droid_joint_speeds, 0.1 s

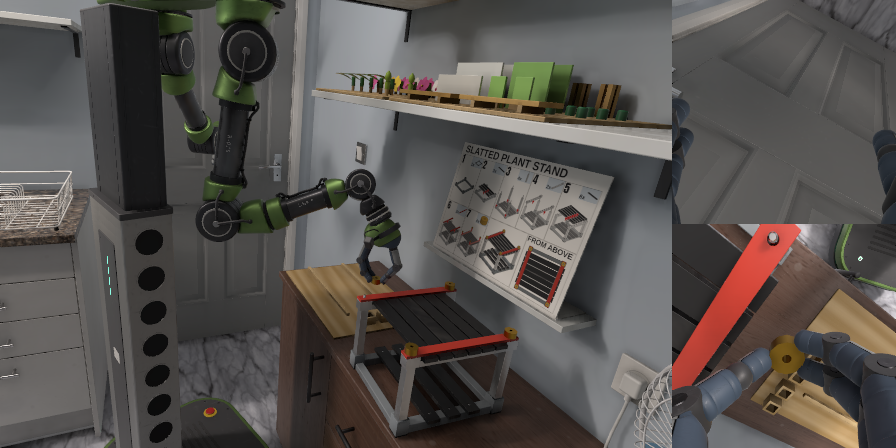R joints 38 -16 128 -19 -78 -151, 317 -450 1017, 0 0 -100, -36 93 0, 16, tips 0 -17 144, 12 16 146, -12 16 146. L joints 41 37 76 -30 -114 -46, 531 686 1110, 33 34 -88, -94 6 -33, 126, tips 0 75 145, 12 -74 147, -12 -74 147. Torso joints 771. Base. Camera -440 -1066 1471, 66 68 -32, 73 -67 8

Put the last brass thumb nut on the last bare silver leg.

[0.60, -0.09, 0.21, 0.47, 0.03, -0.62, 0.99, 0.000, 0.000, 0.000, 0.000, 0.000, 0.000, 0.000, 0.000, 0.000, 0.00, 0.00, 0.00, 0.00, 0.00, 0.00, 0.00, 0.000, 0.000, 0.000, 0.000, 0.000, 0.000, 0.000, 0.000, 0.000, 0.000, 0.000, 0.000, 0.00]
